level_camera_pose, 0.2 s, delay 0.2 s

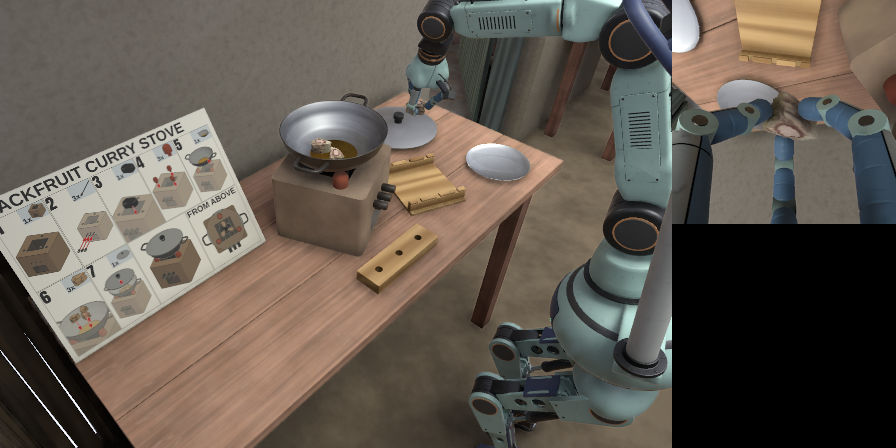R 203 612 1094, -1 95 32, -100 -4 7, 27, tips 0 -20 146, 19 11 147, -19 11 146. Base. Camera 899, 0 68 74, 100 0 0
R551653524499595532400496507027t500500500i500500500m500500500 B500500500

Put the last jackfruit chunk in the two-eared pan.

R534644517489595530403496478012t500506498i492495497m508495497
